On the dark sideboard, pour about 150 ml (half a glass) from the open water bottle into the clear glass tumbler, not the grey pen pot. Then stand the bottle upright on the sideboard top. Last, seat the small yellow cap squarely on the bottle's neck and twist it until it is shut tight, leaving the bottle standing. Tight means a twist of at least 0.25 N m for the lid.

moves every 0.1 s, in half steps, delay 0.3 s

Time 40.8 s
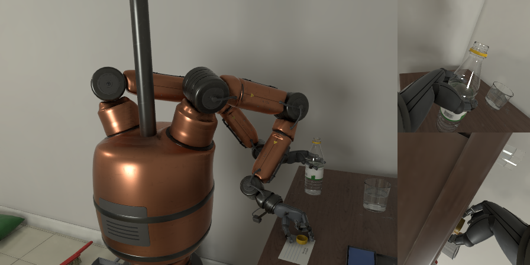C517 R569646470509543410599500510032t512509605i512570606m505537563r491534555e572561534 L603620542570534437433500426044t513485604i518428606m504429605r489426602e500552554

Ri501494499m500500497
Rm500500497
Rm500500497r500500498
hold
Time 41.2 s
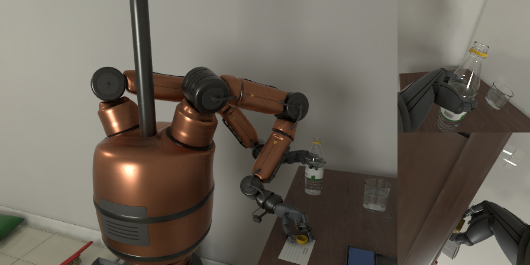C517 R569646470509543410599500510024t512514605i513564605m505537560r491534553e572561534 L603620542570534437433500426044t513485604i518428606m504429605r489426602e500552554

Rm500500498r500500498
Ri499501501m500500501r500500501
R500498500t500505500i499497501m500500505r500500505
hold
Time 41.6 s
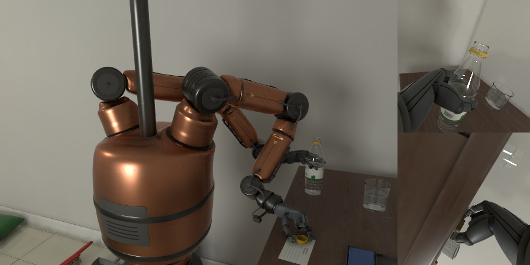C517 R569646470509543410599500510023t513514605i513563605m505537557r491534551e572561534 L603620542570534437433500426044t513485604i518428606m504429605r489426602e500552554

Rt500505500i500494500
Rt500505500i500493500
Rt500501500i500497500
Rt501506499i501494499r500500499
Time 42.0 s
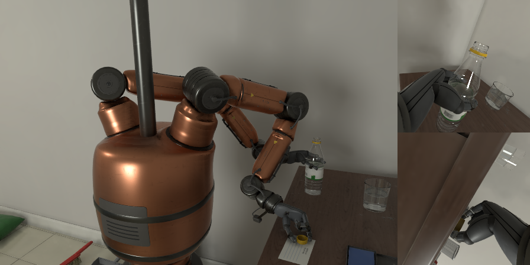C517 R569646470509544410599500510018t513518605i512561606m505537562r491534556e572561534 L603620542570534437433500426044t513485604i518428606m504429605r489426602e500552554

Ri501493498m500500497r500500497
Rt501509498i501491498
hold
Rm500500497r500500498
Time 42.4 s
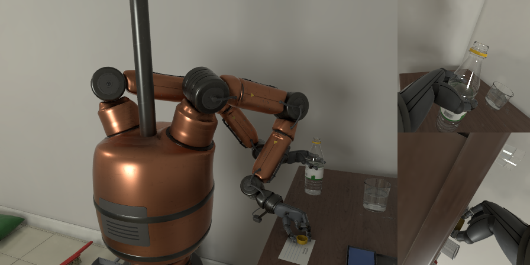C517 R569646470509543410599500510017t513519605i513559606m505537561r491534555e572561534 L603620542570534437433500426044t513485604i518428606m504429605r489426602e500552554

Rr500500498
R498496501
R498490501502498499500t500508499m500500499r500501498
R499482498508498499500
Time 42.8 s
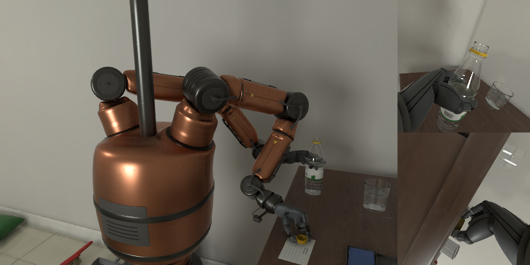C517 R569646470509543410599500510016t513519605i512559606m505537557r491534552e572561534 L603620542570534437433500426044t513485604i518428606m504429605r489426602e500552554

R501476497518500502500
R501474497527500502500
R506472500531502503500
R512474504536504503500
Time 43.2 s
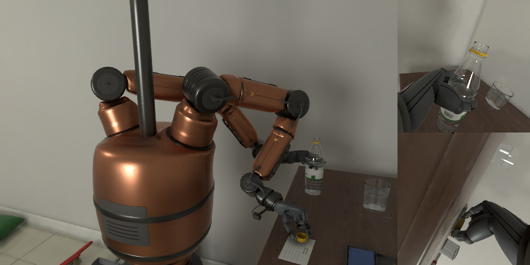C517 R569642470509552415599500511016t513519605i512559606m505537556r491535550e574557533 L603620542570534437433500426044t513485604i518428606m504429605r489426602e500552554

R518480508536504503500
R521484509536506503500
R523488508537506503500
R523490508537506501500
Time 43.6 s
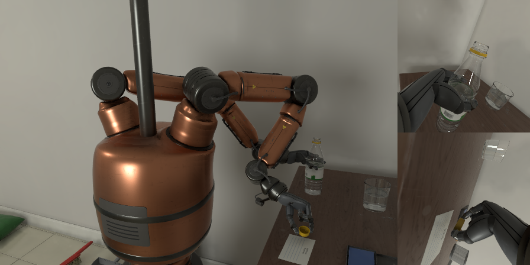C517 R571638472507569428600500509016t513519605i512559606m505537556r491535550e578544527 L603620542570534437433500426044t513485604i518428606m504429605r489426602e500552554

R521492509537506501500
R523492508537506501500
R523494508537506501500
R525496509537504501500
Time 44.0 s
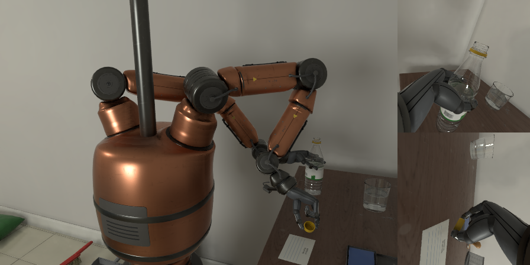C517 R576637474503586449600500504016t513519605i512559606m505537556r491535550e581531516 L603620542570534437433500426044t513485604i518428606m504429605r489426602e500552554

R523496510537504501500
R523496508536506499500
R523496508536506499500
R523496508536506499500
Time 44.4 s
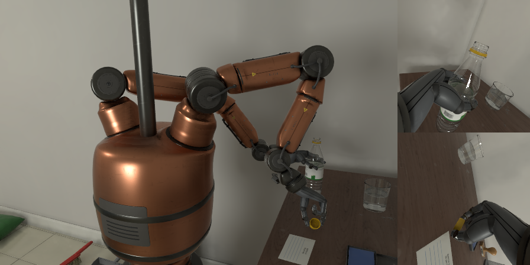C517 R581636477500597474600500500016t513519605i512559606m505537556r491535550e581522504 L603620542570534437433500426044t513485604i518428606m504429605r489426602e500552554

R523496508536506499500
R523498508538504498500 Lt500479496i499504500m500512499
R523498510538504498500
R523498508537506496500
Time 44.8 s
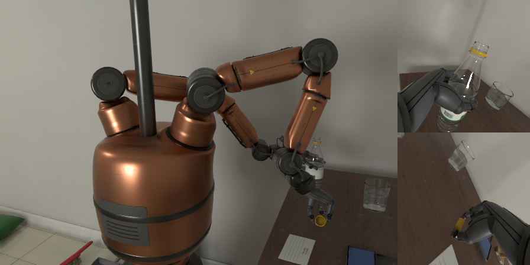C517 R586636480500600500600500495016t513519605i512559606m505537556r491535550e579518492 L603620542570534437433500426044t513485604i518428606m504429605r489426602e500552554

R521498509535506497500
R521500509535506497500
R521500511537506496500
R521500511536506494500
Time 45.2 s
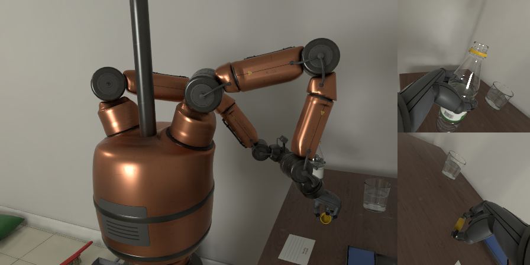C517 R591635483502596527600500491016t513519605i512559606m505537556r491535550e577518481 L603620542570534437433500426044t513486604i517428606m503430606r489426602e500552554

R521500509536506494500
R521500509536504494500
R521502509536504494500
R521502511535506495500
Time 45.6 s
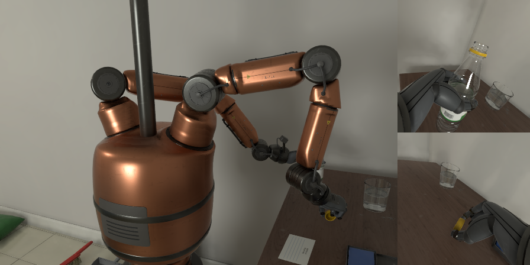C517 R596635486507585552599500487016t513519605i512559606m505537556r491535550e576523473 L603620542570534437433500426044t513486604i517428606m503430606r489426602e500552554

R521502511534506493500
R521504511536506492500
R521508511536506492500
R519512510536506492500
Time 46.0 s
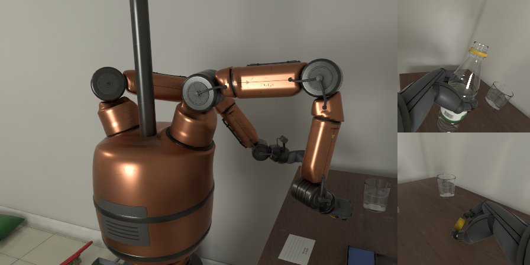C517 R601635489512569572599500483016t513519605i512559606m505537556r491535550e574530466 L603620542570534437433500426044t513486604i517428606m503430606r489426602e500552554

R514518508534506493500
R508522503528506494500
R503522501517504495500 Lt498479496i501504501
R501518502507504497500
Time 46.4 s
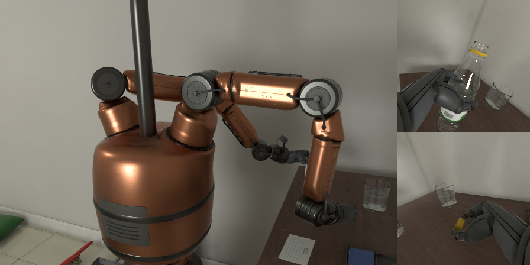C517 R605637491518547586598500479016t513519605i512559606m505537556r491535550e572543461 L603620542570534437433500426044t513486604i517428606m503430606r489426602e500552554

hold
R500502500
R497500499500500500500
hold
